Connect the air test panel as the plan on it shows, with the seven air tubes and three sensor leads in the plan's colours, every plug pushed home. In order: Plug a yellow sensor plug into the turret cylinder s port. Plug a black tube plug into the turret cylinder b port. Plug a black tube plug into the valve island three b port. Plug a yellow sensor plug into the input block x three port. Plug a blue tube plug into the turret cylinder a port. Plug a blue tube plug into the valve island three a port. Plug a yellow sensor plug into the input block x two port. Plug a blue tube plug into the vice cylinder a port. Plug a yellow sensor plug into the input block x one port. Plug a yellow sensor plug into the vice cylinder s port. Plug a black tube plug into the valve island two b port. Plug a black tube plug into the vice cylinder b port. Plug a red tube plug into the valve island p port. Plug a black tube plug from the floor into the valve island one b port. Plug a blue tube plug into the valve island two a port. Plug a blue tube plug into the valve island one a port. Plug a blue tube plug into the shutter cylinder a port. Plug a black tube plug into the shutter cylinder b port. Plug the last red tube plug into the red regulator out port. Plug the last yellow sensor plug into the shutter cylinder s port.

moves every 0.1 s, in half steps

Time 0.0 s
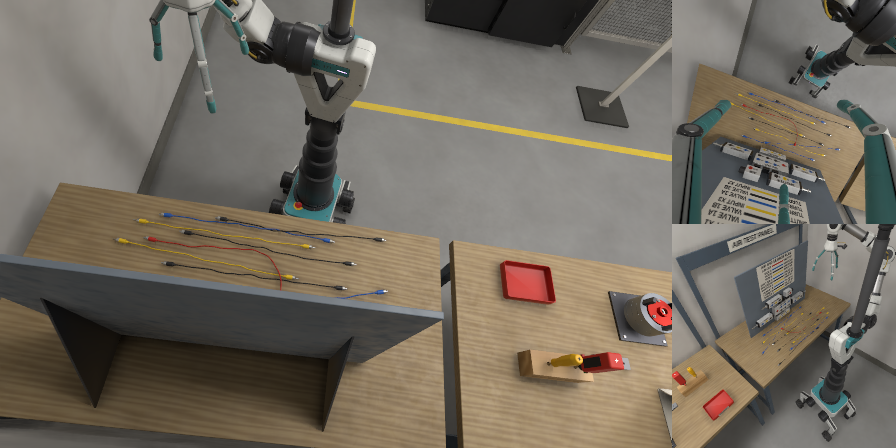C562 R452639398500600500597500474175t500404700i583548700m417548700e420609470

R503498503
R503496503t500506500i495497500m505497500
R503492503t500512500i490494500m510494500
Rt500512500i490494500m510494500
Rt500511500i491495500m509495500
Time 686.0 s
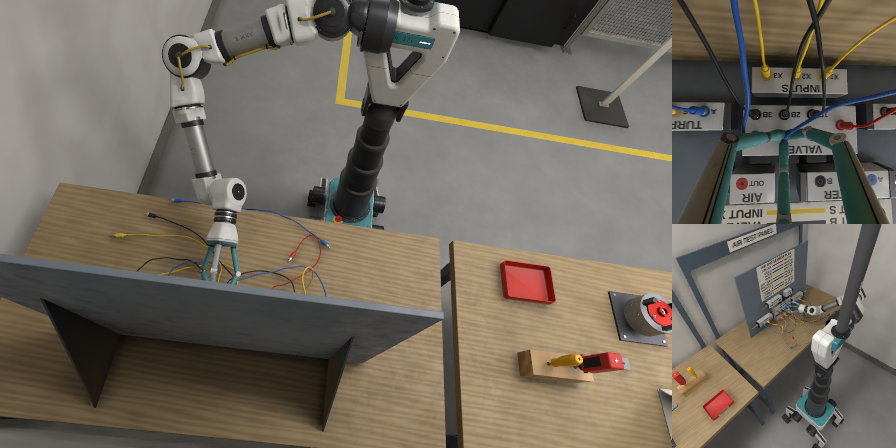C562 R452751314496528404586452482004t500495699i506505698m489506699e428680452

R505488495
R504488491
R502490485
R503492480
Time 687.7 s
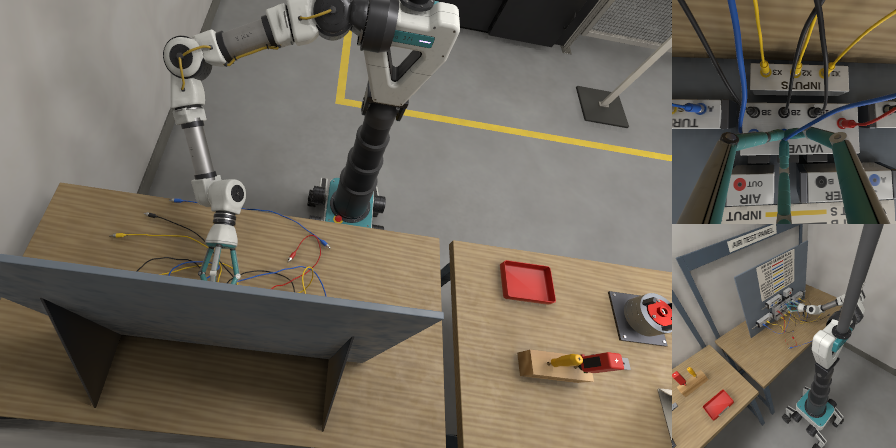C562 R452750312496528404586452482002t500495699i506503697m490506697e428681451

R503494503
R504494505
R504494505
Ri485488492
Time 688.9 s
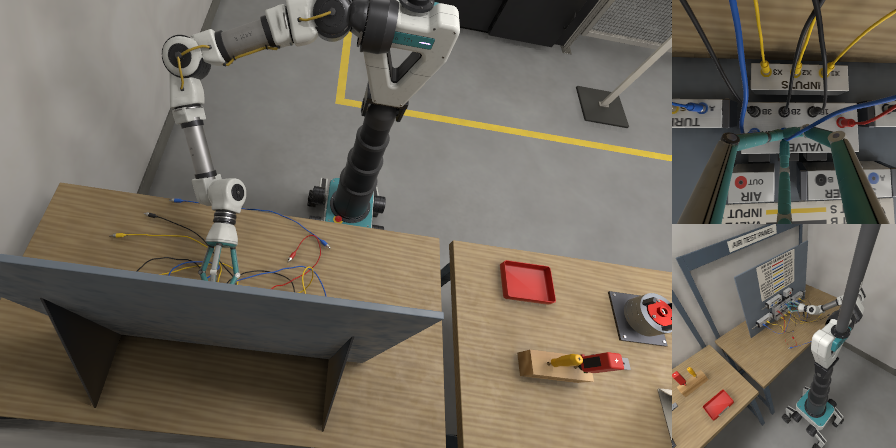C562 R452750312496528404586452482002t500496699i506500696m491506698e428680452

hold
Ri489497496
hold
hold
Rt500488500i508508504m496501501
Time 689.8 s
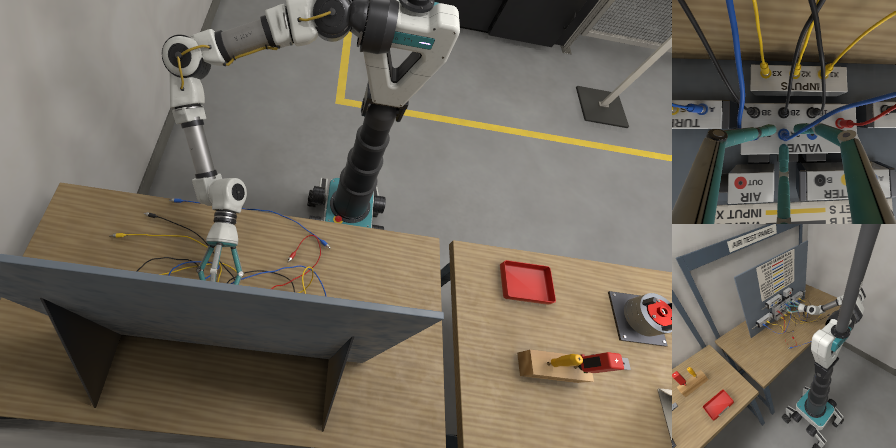C562 R452750313496528404586452482030t500480700i520512700m482510700e428680452

Ri497497499m501500499
R504486505
R506470513
R506452521506502500500
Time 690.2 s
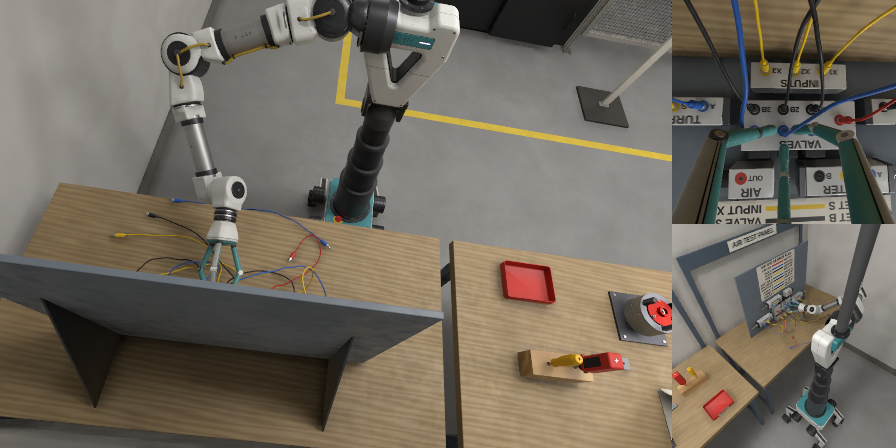C562 R452748313496528404586452482026t500481700i517510699m483510699e427679453

R506438529518504499500
R509432533530504498500
R514436535537504498500
R530452546539496499500
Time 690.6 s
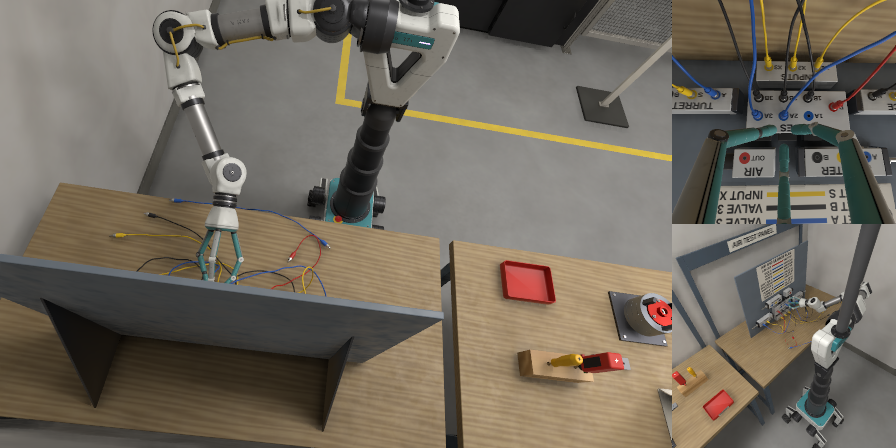C562 R452739319494541409585454473026t500481700i517510699m483510699e424670459

R553472562537484500500
R573490575532472501500
R589506581522464504500
R597516578514460504500
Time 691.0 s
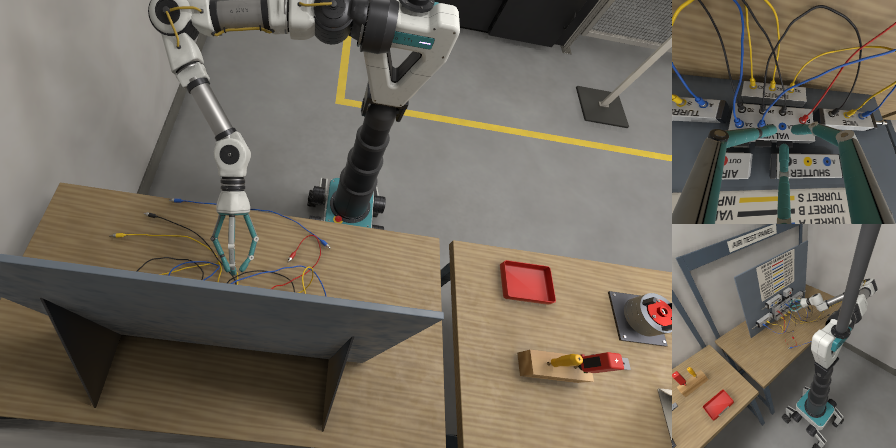C562 R466738332507559420589461479026t500481700i517510699m483510699e423662465

R603522577509456504500
R603524577507456502500
R603526577507454504500
R603524577505454505500
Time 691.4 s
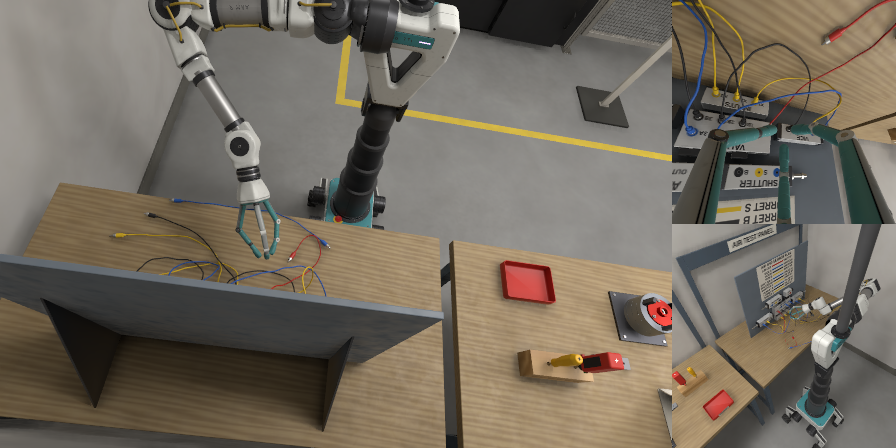C562 R482742344524562425593463498026t500481700i517510699m483510699e422661469

R603526577505454505500
R603530577505456505500
R602536573505458505500
R599546572503460503500
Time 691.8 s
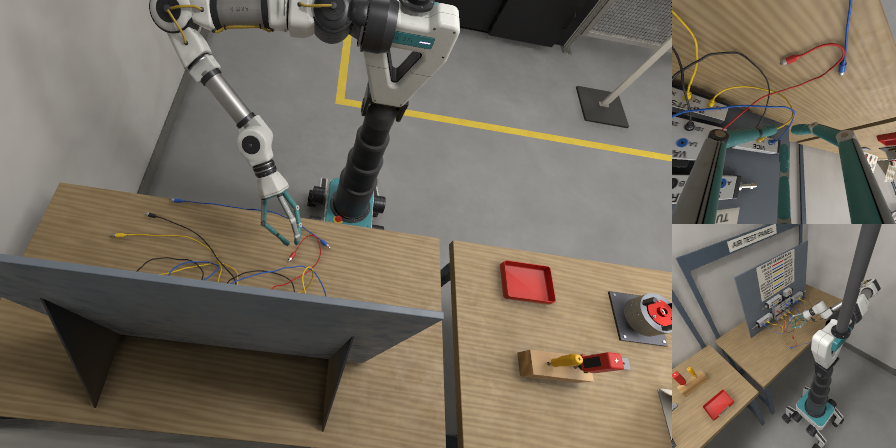C562 R503749359542566437591466524026t500481700i517510699m483510699e422661469

R596560568503464503500e502522472
R587574565503470503500
R580584556503476503500
R569592551502482501500
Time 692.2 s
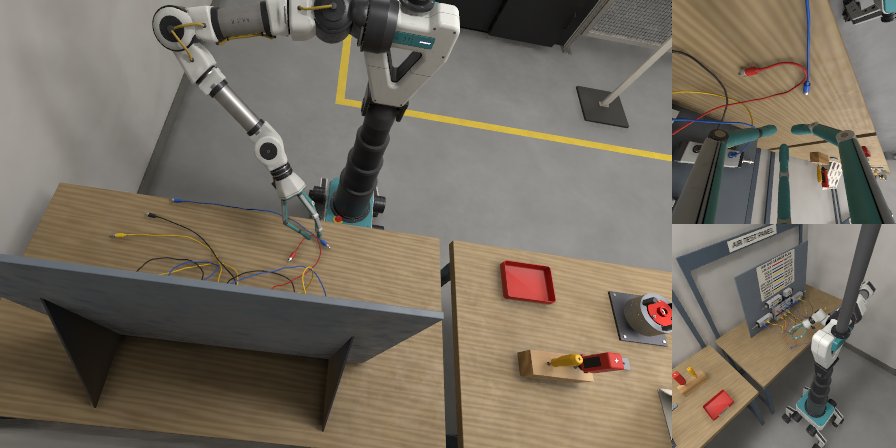C562 R517760369550567445586467538026t500481700i517510699m483510699e424667463

R556590542
R540576532501494502500
R527556521
R515534510
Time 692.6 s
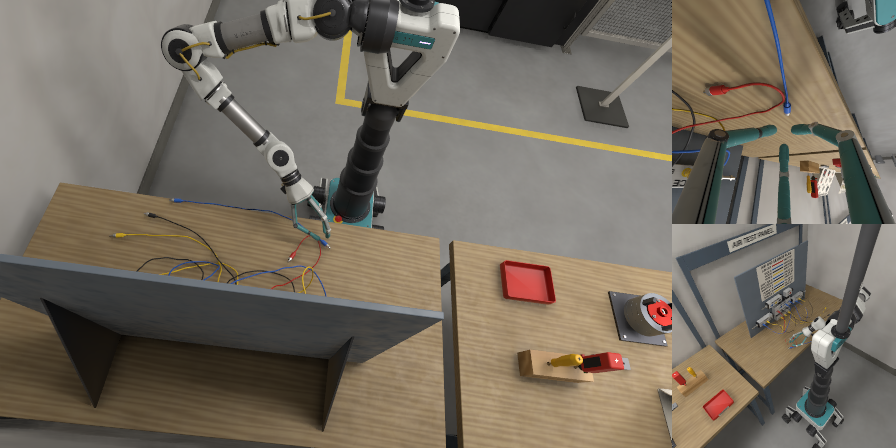C562 R525775375552568448585467542026t500481700i517510699m483510699e426678459

R510516506
R505506503
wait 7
R502496499
hold
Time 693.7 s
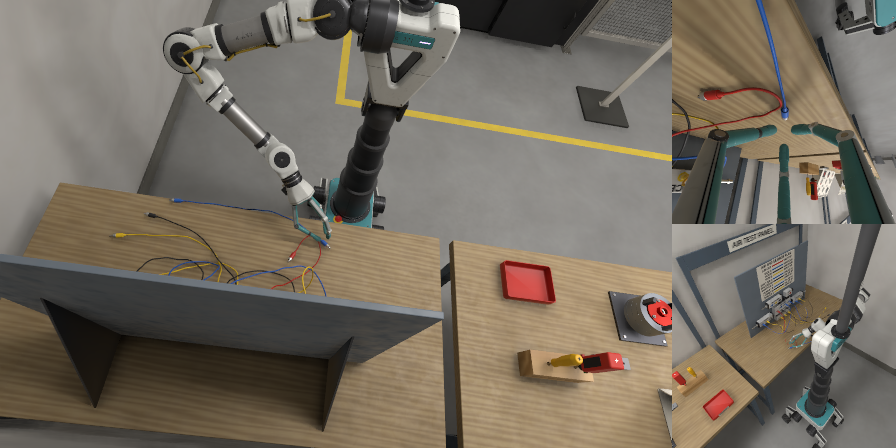C562 R525776376552568448585467542026t500481700i517510699m483510699e427680459

hold
R502498499
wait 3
R509512495500496500500t500503499i497498500m503498500
R512528490500494500500t500507498i492496498m507496498
R514540490500494500500t500502500i499499500m501500500
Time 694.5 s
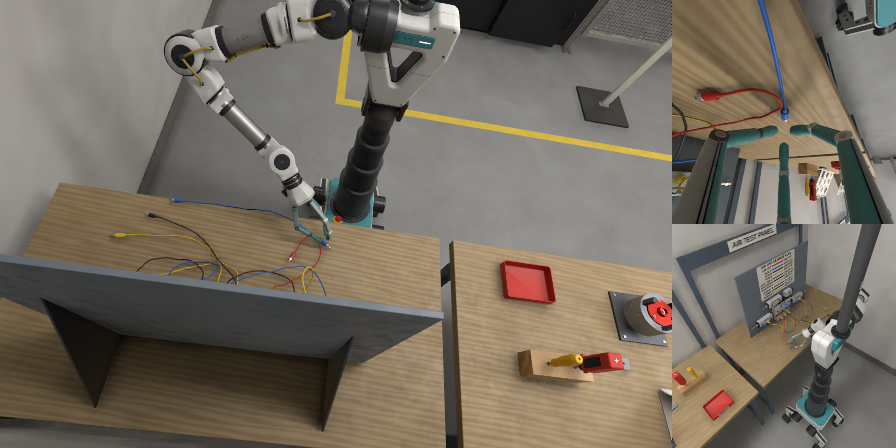C562 R526778375553568449584467543021t500483699i515508699m485509699e428682458

R510544493500494500500t500502500i496498499m503498499
R508534498t500498501i502501501m498501501
R506520498m499500501
R504508501
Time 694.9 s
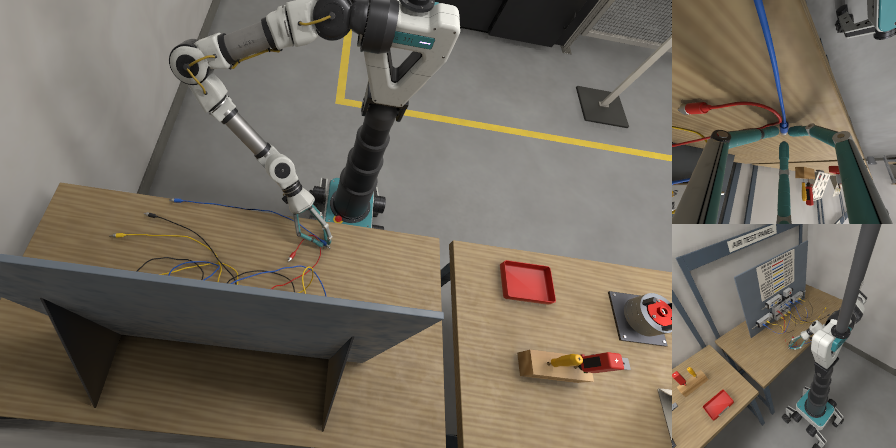C562 R527785374554568451583467546018t500484699i513507699m487508699e430687456

R505502503
R509500508500498500500
R512498511500496500500
R512498513
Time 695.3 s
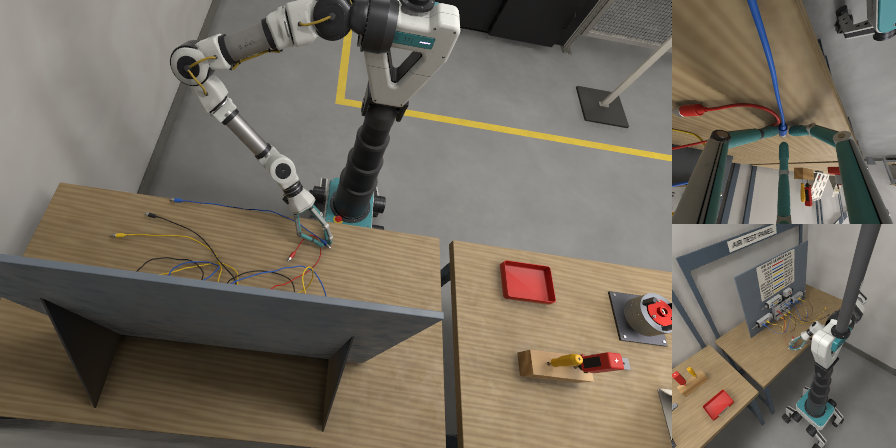C562 R528786375555568451582467546019t500484700i513508699m486508699e430687456

R512500513500496500500
R509504510
R505508505
R504508501
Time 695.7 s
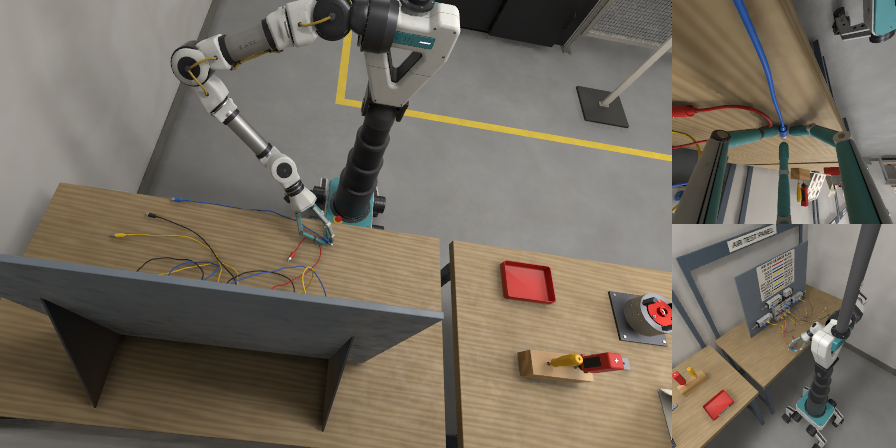C562 R529787376556568452581467548018t500484699i513508699m486508699e430688457

hold
Ri502500500
hold
Ri503499501
Rt500498501
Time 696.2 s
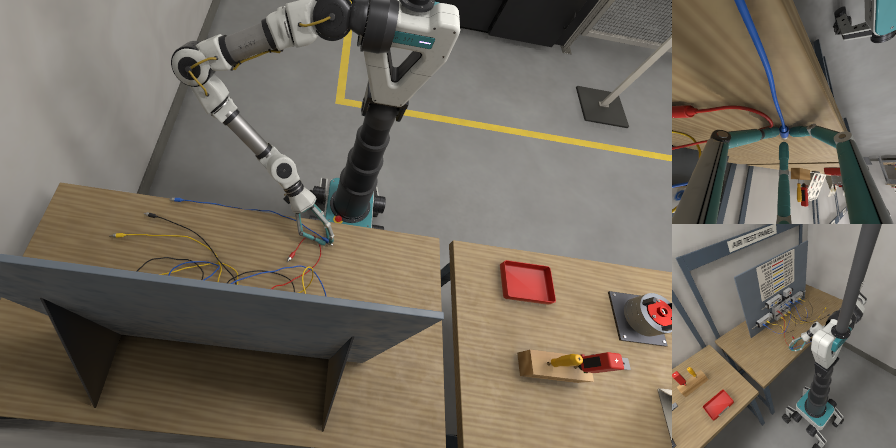C562 R529787376555568452581467548018t500486699i512509699m486508699e430688457

Rt500497501
hold
Ri504499501
Rt500497502
hold
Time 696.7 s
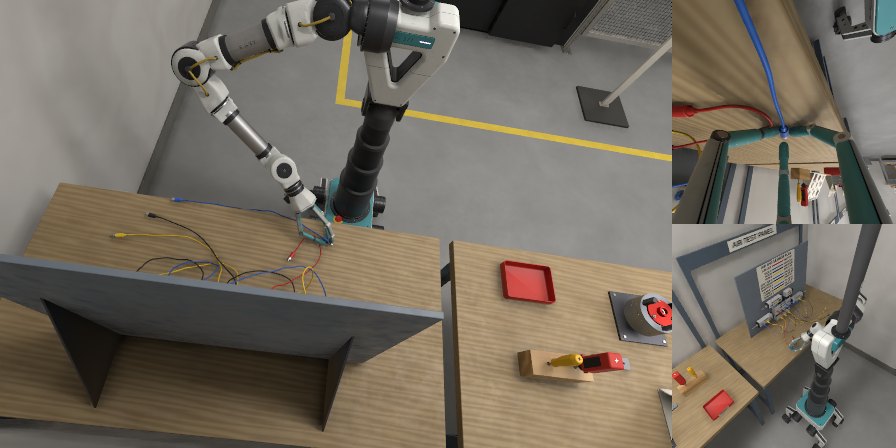C562 R529787376556568452581467548018t500485699i512508699m486508699e430688457

Rt500496502i505499501
hold
Rt500515497i483489493m501500500
hold
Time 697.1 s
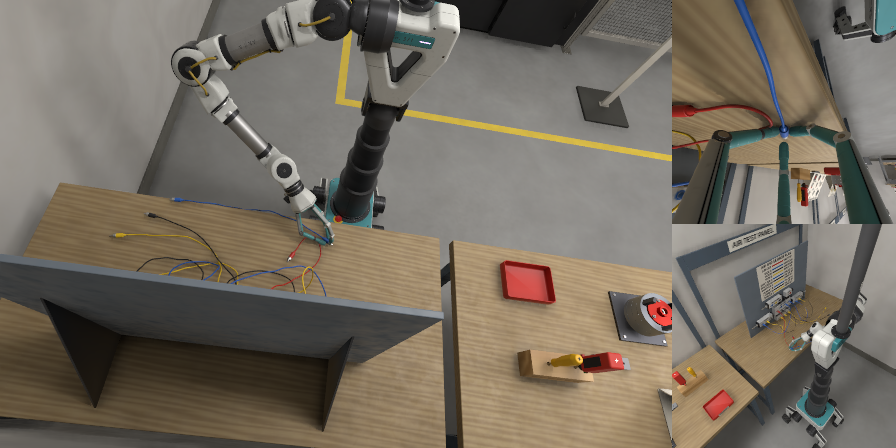C562 R529787376555568452582467548015t500487699i511507698m486508699e430688457

Rt500512497i486491494
Rt500507498i491486494
Ri494484495
hold
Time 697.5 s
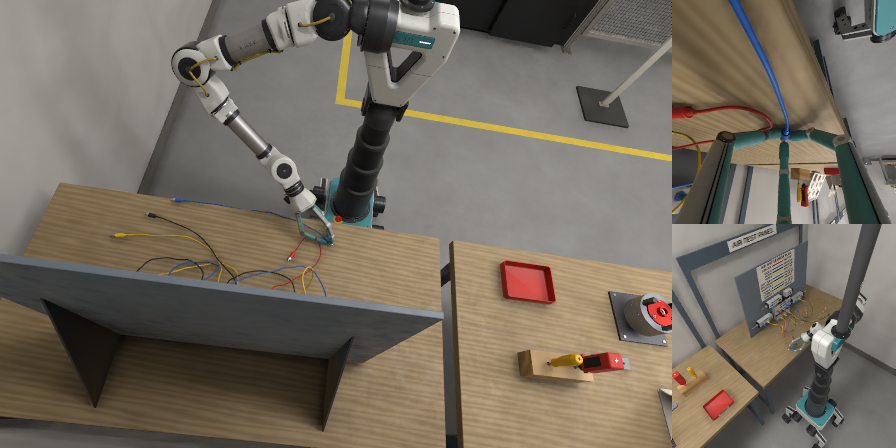C562 R529787376556568452581467548012t500490699i506510697m487508699e430689457

Ri495486496
Rt500508497
Rt500509497
hold
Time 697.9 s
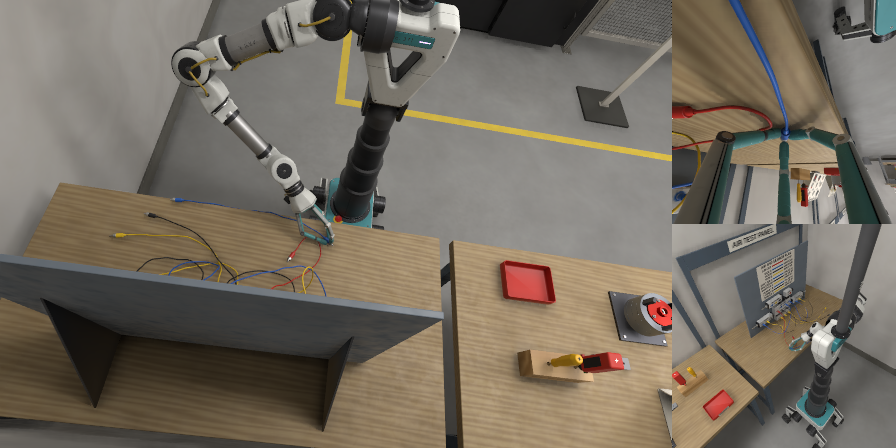C562 R530787376556568452581467548012t500490699i507509698m487508699e430689457

hold
R502498501
R504492501
R503478497
R506460490
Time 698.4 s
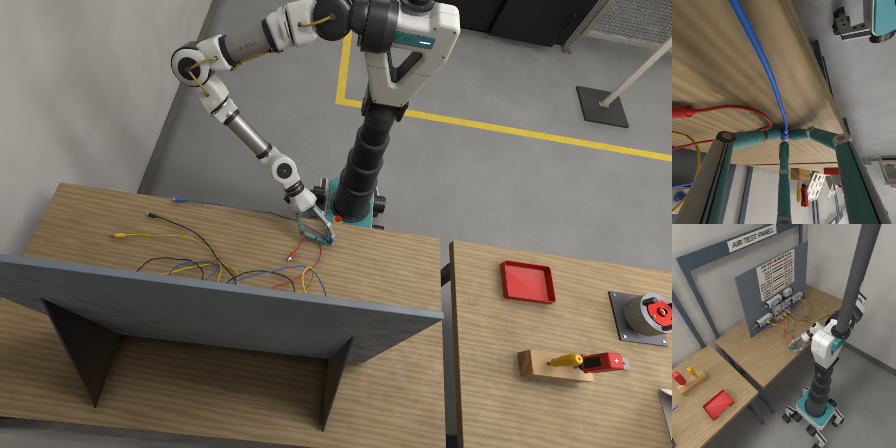C562 R530786376556568452581467548012t500490699i507509698m487508699e430688456

R510436468501500498500
R515420444503502497500
R518408426
R520406417504502499500
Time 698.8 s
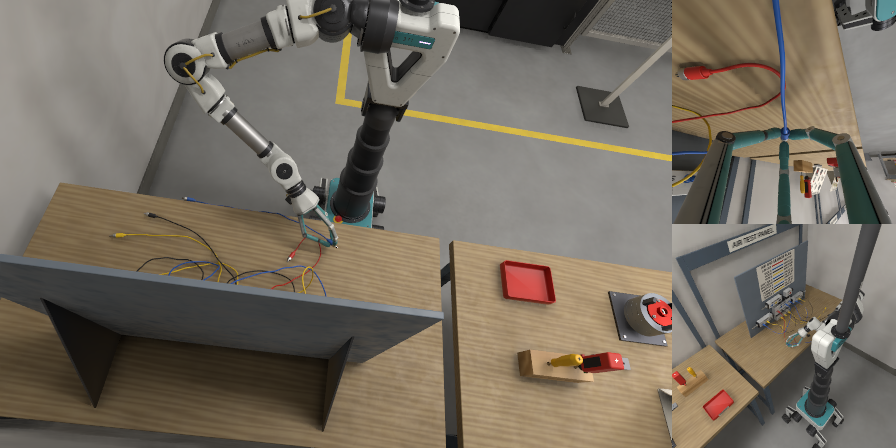C562 R532774368556568453581465547012t500490699i508509698m487508699e429679448

R518408412504504499500e501426425
R517412408503504497500e508428425
R514416402501504498500e513430428
R511420399499504498500
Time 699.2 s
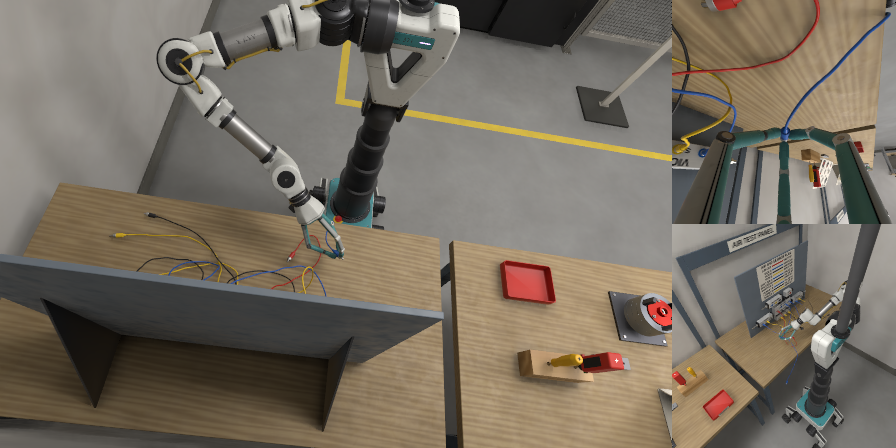C562 R534759352557567453581463545012t500490699i508509698m487508699e430668435

R496424399500508500500
R479428404500516500500
R450436421498526501500
R425448440498534501500
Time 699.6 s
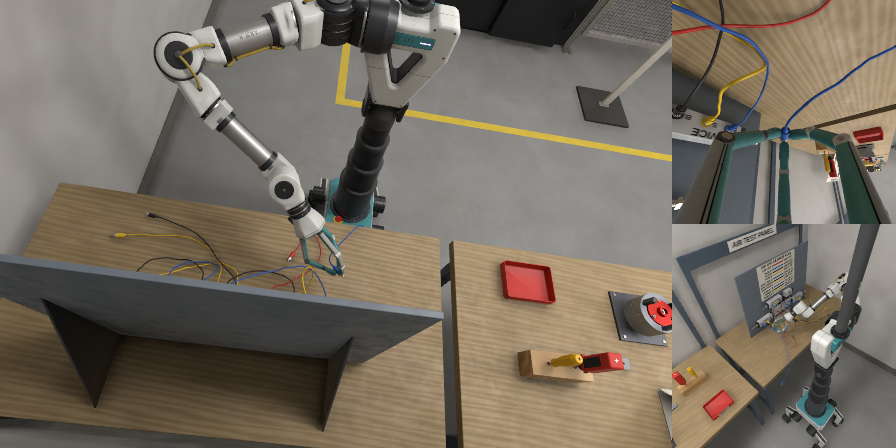C562 R531747335553567448584462538012t500490699i508509698m487508699e432658427

R403464465498542501500
R393476483498544501500
R393486495500544500500
R395490497500542500500
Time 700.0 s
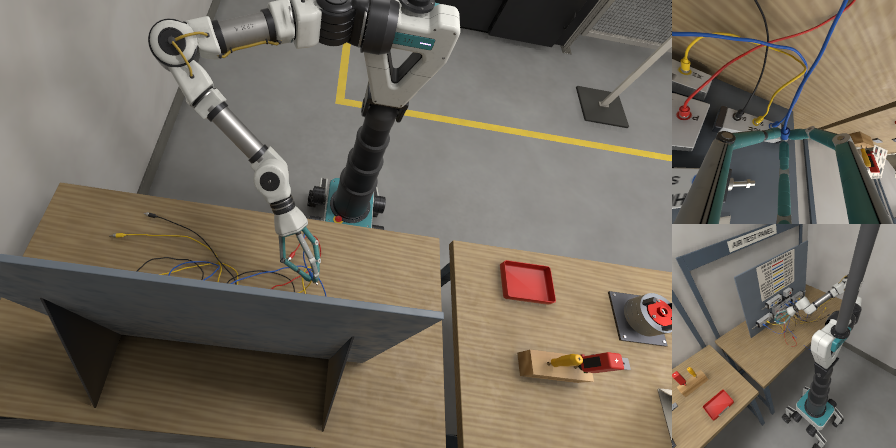C562 R512743329539567437591462516012t500490699i508509698m487508699e428659437

R403494494501542502500e485504548
R411500488501540502500e490502532
R420500481499538502500
R427504477500536500500
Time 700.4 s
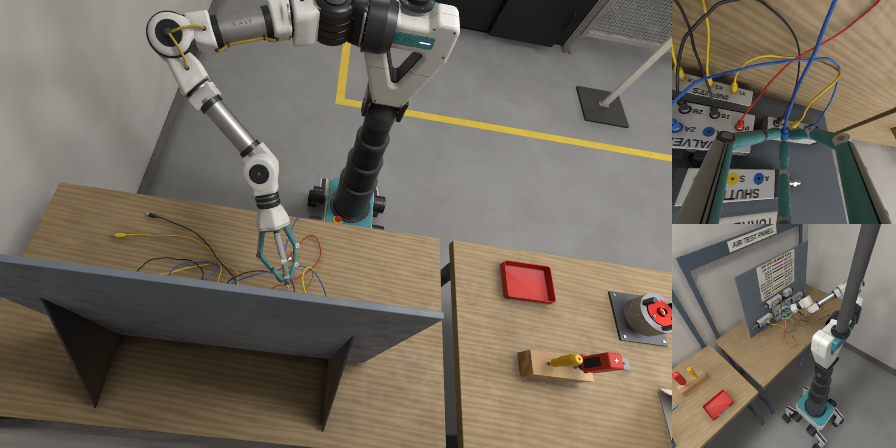C562 R495742327522567429593463494012t500490699i508509698m487508699e426659443

R435506477500536500500
R440508473501534502500
R448510469501532502500
R451512468501530502500
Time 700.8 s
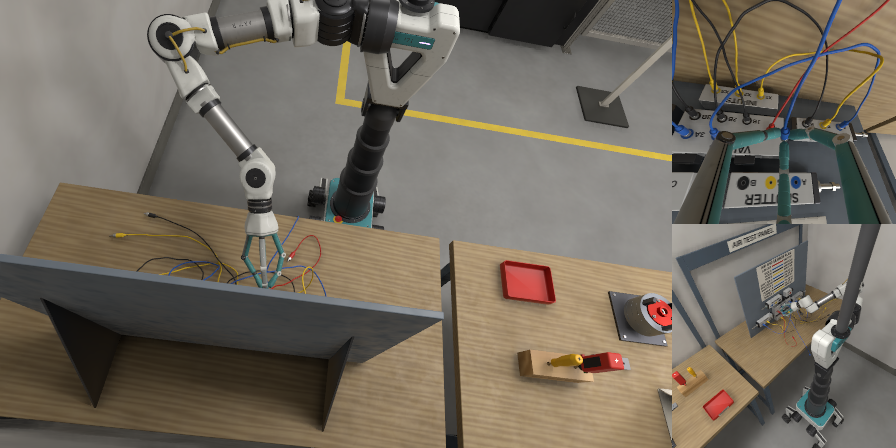C562 R484744323509567427590463477012t500490699i508509698m487508699e427661442

R455510467500530500500
R462510469502528499500
R470508475502522499500
R480504481501514502500
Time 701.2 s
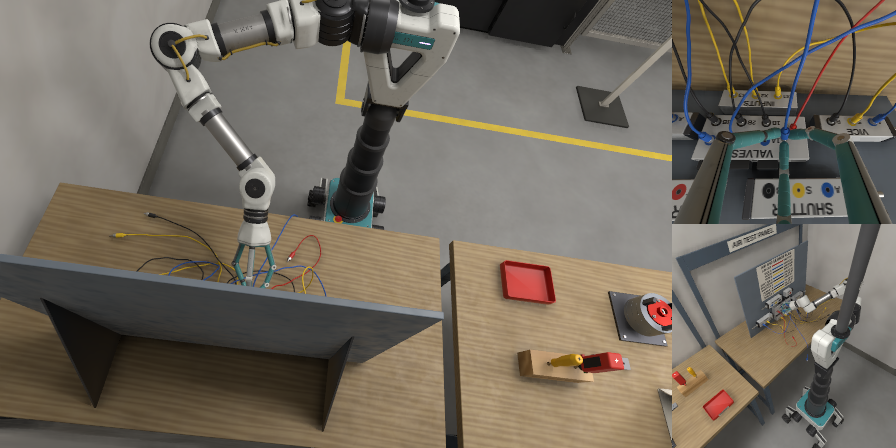C562 R474747316496568427584463461012t500490699i508509698m487508699e428663437

R489502491501508502500
R495498497
hold
hold
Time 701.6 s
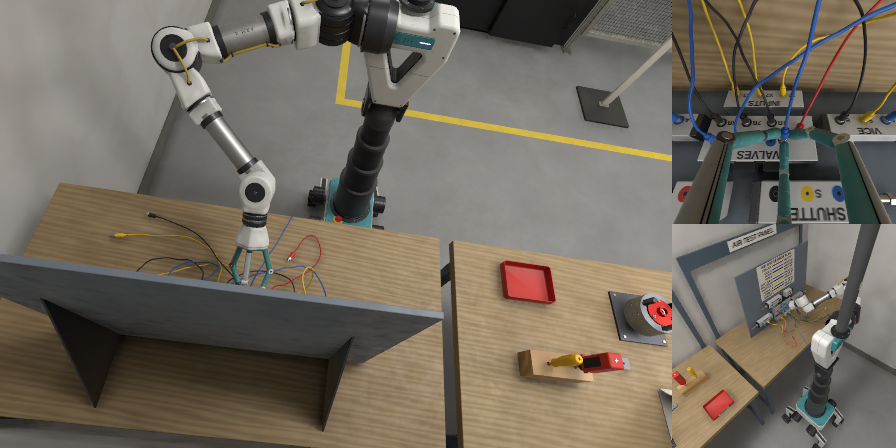C562 R472747315493568427583463458012t500490699i508509698m487508699e429663436

hold
hold
hold
hold
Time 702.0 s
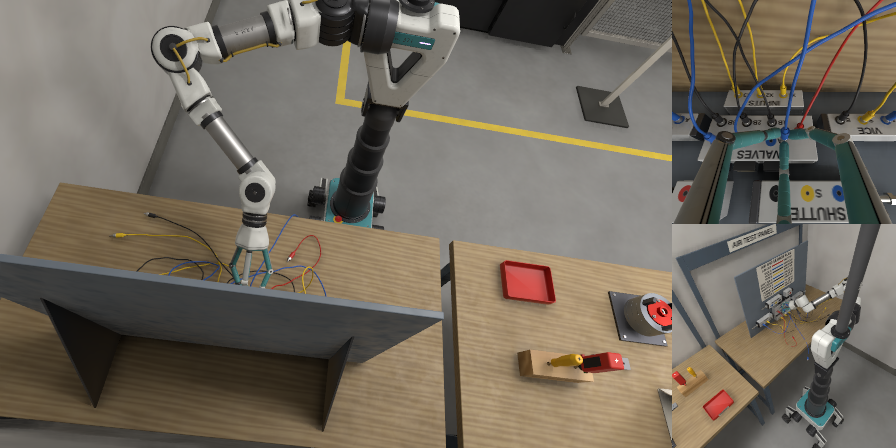C562 R472747315493568427583464458012t500490699i508509698m487508699e429663436

hold
hold
hold
hold
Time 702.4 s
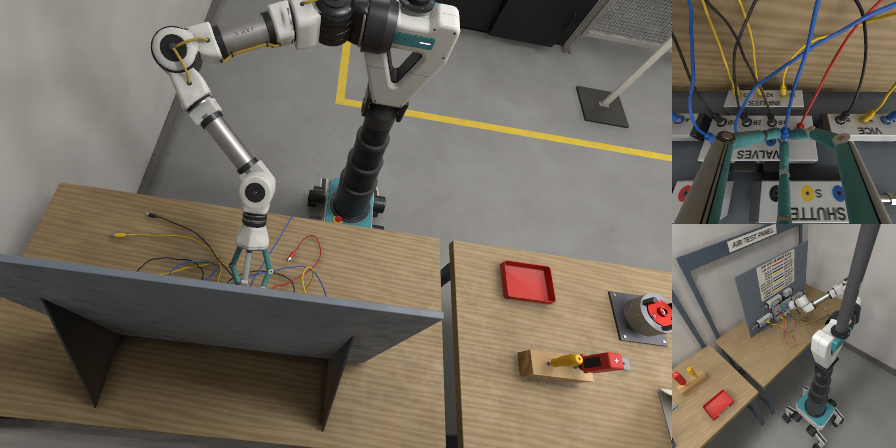C562 R472747315493568427583464458012t500490699i508509698m487508699e429663436

hold
hold
hold
hold
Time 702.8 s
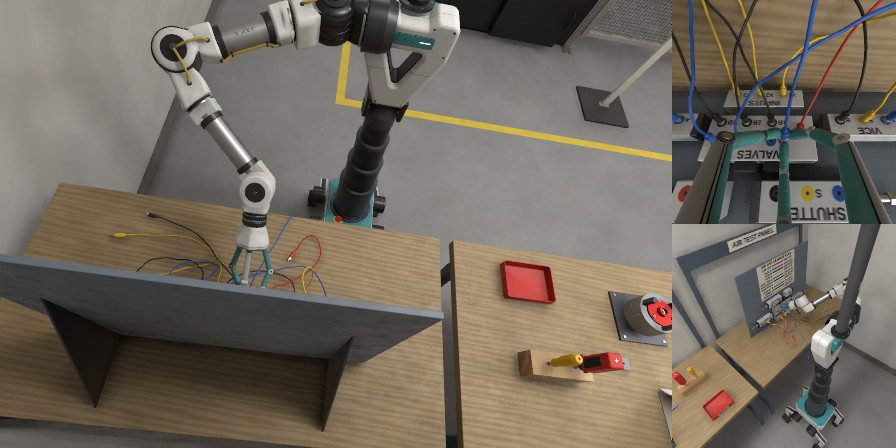C562 R472747315493568427583464458012t500490699i508509698m487508699e429663436

hold
hold
hold
hold
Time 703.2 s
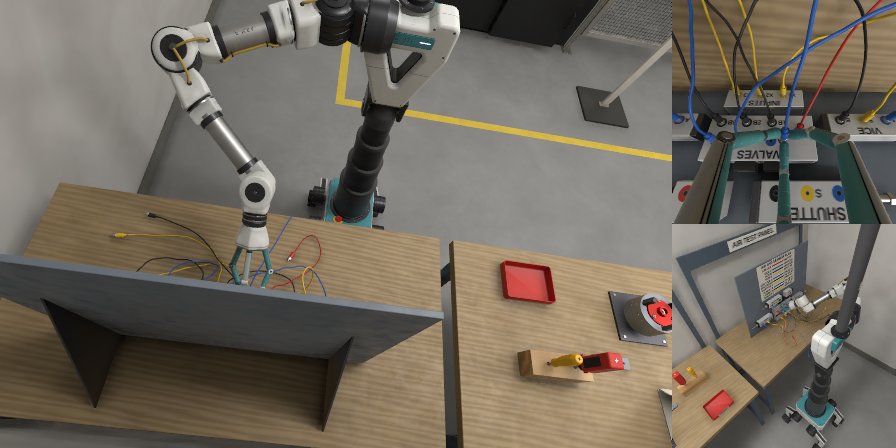C562 R472747315493568427583464458012t500490699i508509698m487508699e429663436

hold
hold
hold
R509480508498498499500
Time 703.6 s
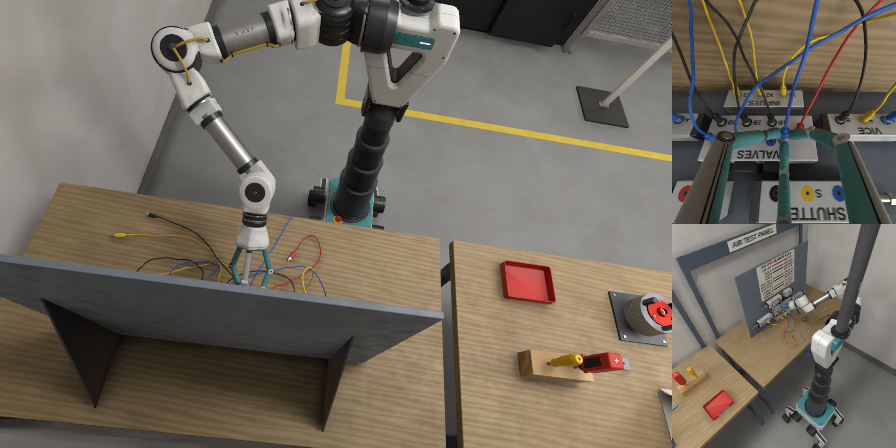C562 R472747315493568427583464458012t500490699i508509698m487508699e429663436

R513460517496492499500
R522430527494488500500e483476542
R529410535492482500500e480466554
R534398540490480501500
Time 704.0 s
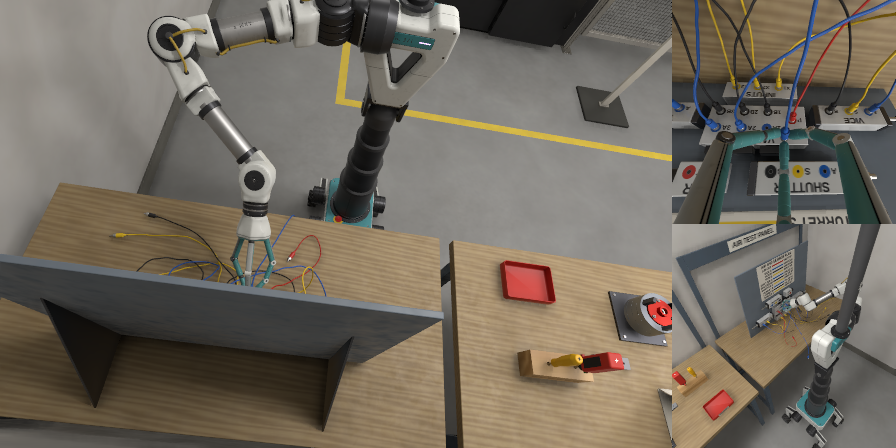C562 R475738318498566425585462464012t500490699i508509698m487508699e426660442

R539394541490478501500
R546396539489478499500
R557400534489476499500
R572410527489476499500
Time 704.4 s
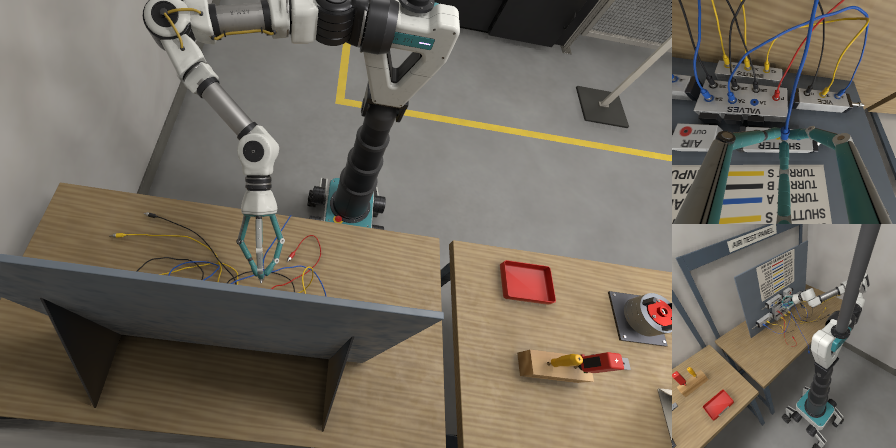C562 R483720324508561421589460478012t500490699i508509698m487508699e424656452

R585422521489476499500
R598438514491476498500
R605452505491478498500
R612466497491478498500e510492454
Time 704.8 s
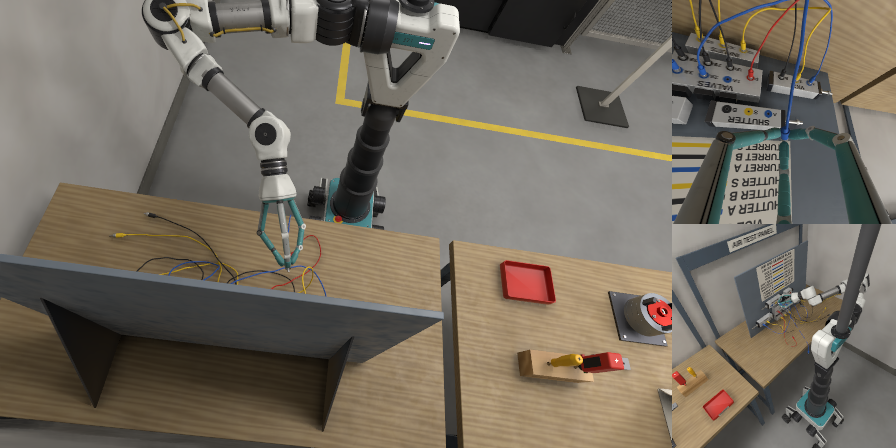C562 R499708327519557420591459493012t500490699i508509698m487508699e424654450

R617476494491478496500
R616482492491480496500
R618484491493480496500
R616482490493480498500
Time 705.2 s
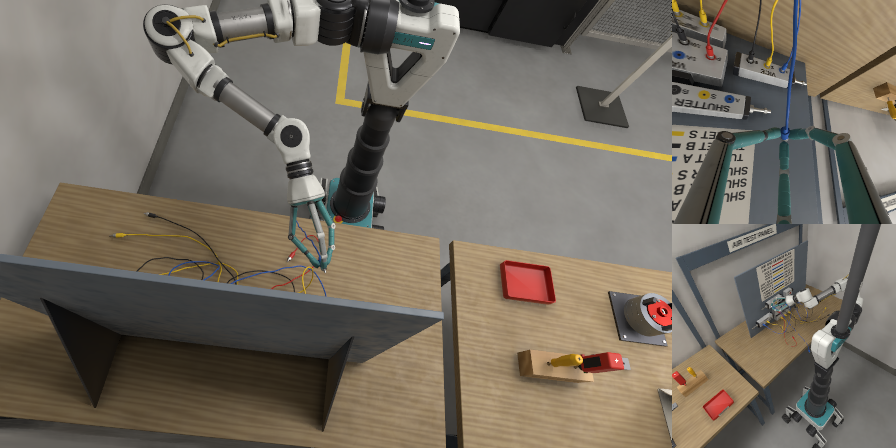C562 R520704325530552420590457506012t500490700i508509698m487508699e427654438

R615480488493480498500
R613472487493482498500e535498426
R611468487493484496500e537494427
R608460484495486495500
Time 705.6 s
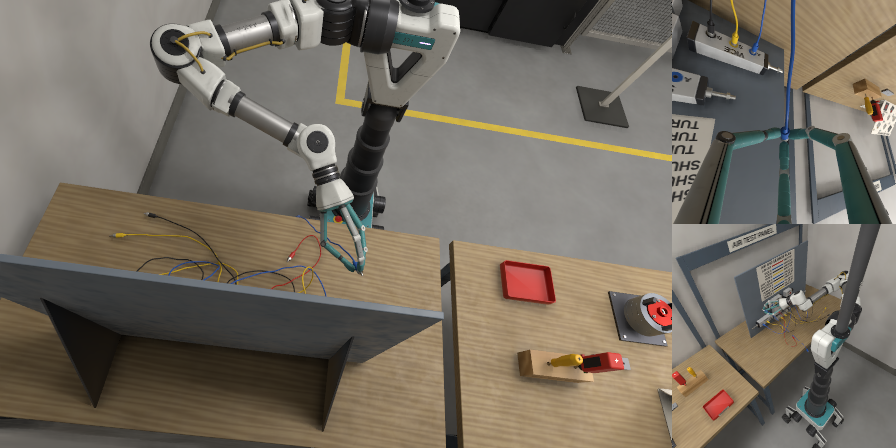C562 R540700323539549422588456517012t500490700i508509698m487508699e434654424

R603456483495486495500
R598448480495488497500
R595444481495490497500
R592438480495492497500
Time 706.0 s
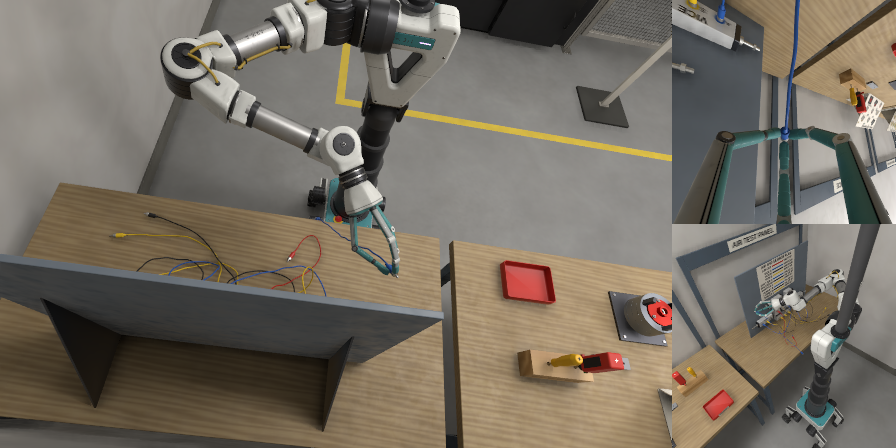C562 R557692319546545424586455525012t500490700i508509698m487508699e442651411

R588434479495492497500e549464446
R586434480496492499500
R584432480496494499500
R586432480498494499500
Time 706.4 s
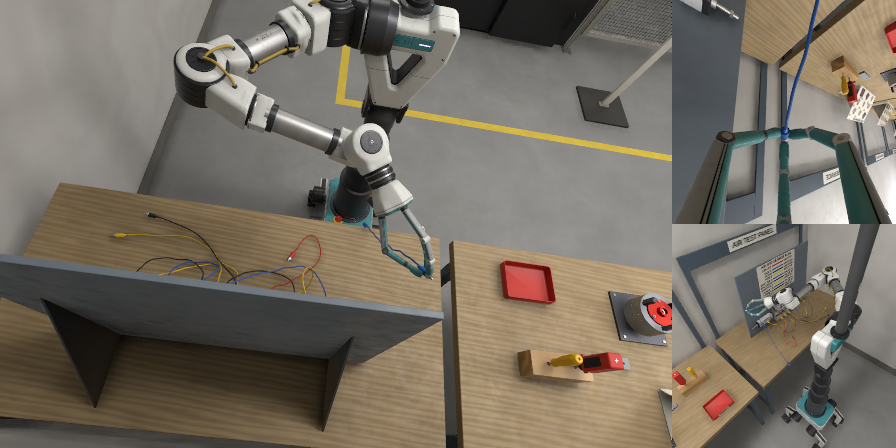C562 R572681315550543425584455530012t500490700i508509698m487508699e451645401

R584434480498494499500
R579438479498494499500
R574440481495494497500
R559454487e537468477
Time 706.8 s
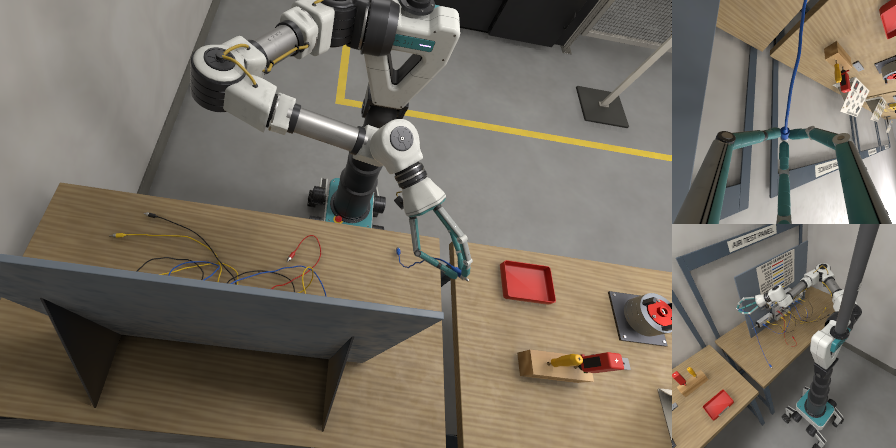C562 R584672312553542426583454533012t500490700i508509698m487508699e461638394

R541466492498496499500e525474487
R524480497e510488493
R511492501e502498499
Re496504501
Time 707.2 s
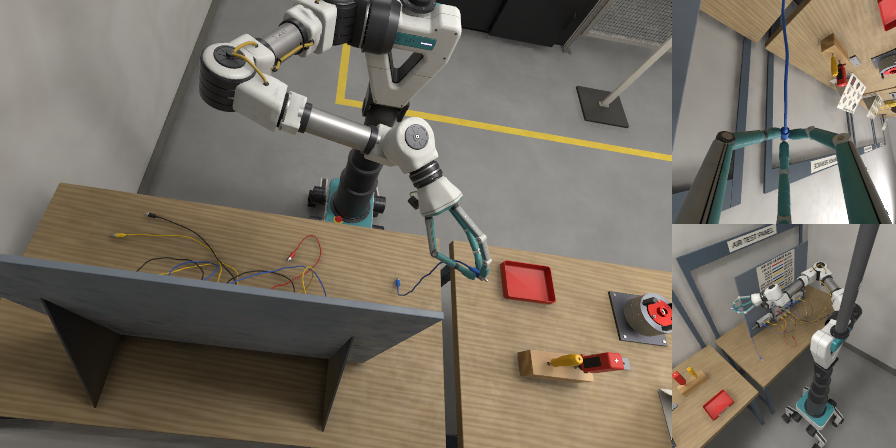C562 R591666310554540426582454535012t500490700i508509698m487508699e465635391

hold
hold
hold
hold
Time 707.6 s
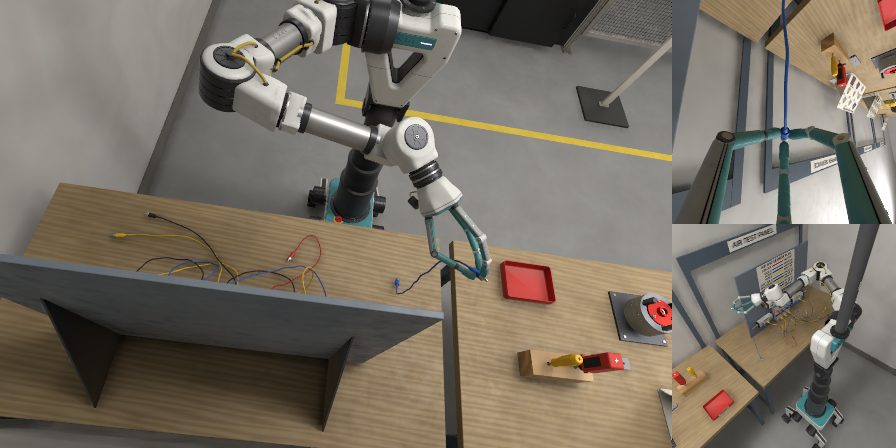C562 R591666310554540426582454535012t500490700i508509698m487508699e465635391

hold
hold
R503500503
hold
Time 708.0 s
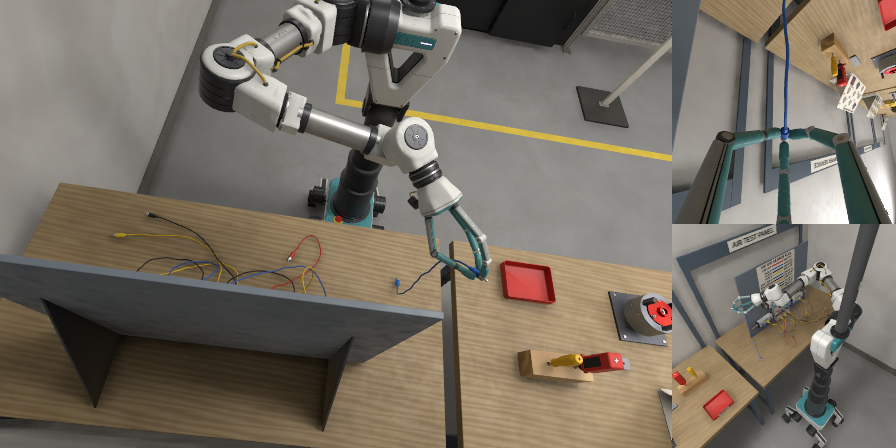C562 R591666310554540426582454535012t500490700i508509698m487508699e465635391

hold
hold
hold
hold
